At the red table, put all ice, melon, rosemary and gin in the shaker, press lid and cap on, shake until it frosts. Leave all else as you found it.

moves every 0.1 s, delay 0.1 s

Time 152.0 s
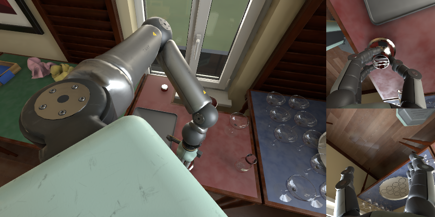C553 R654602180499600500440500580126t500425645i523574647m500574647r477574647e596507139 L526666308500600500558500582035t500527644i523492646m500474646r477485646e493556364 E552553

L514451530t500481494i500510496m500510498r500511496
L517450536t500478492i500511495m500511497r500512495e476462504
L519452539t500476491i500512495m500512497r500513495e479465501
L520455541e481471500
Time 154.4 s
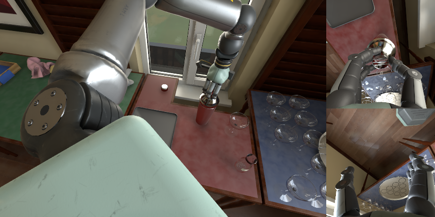C553 R654601180499600500440500580126t500425645i523574647m500574647r477574647e596506139 L556625366499600498558502582035t500527644i523492646m500474646r477486646e486528363 E552553

L499505499
L499505500
L499505500
L499505500500500500500
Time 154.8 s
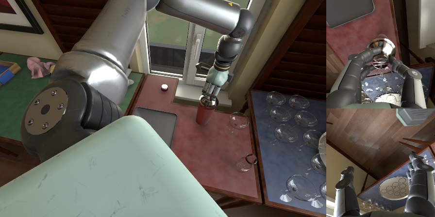C553 R654601180499600500440500580126t500425645i523574647m500574647r477574647e596506139 L556628366499600498558502582035t500527644i523492646m500474646r477486646e487530363 E552553

L498505500
L498506500i500510496
L498508500
L499510501
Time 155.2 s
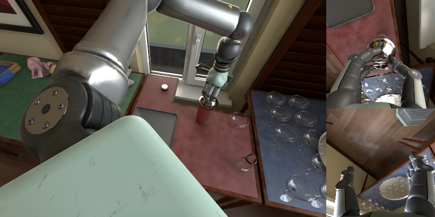C553 R655601180499600500440500580126t500425645i523574647m500574647r477574647e596507139 L556629366499600498558502582034t500527644i523492646m500475646r477486646e488531364 E552553

L498511501
L498513500t500476491i500512495m500511497r500512496
L499500501
hold
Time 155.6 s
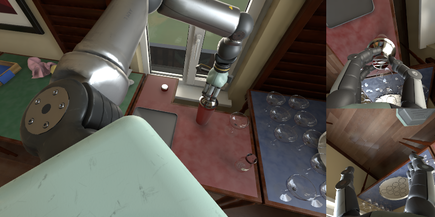C553 R655601181499600500440500580126t500425645i523574647m500574647r477574647e597507140 L557629367499600498558502582034t500527644i523492645m500475646r477486646e489531364 E552553

L499501501
hold
hold
hold
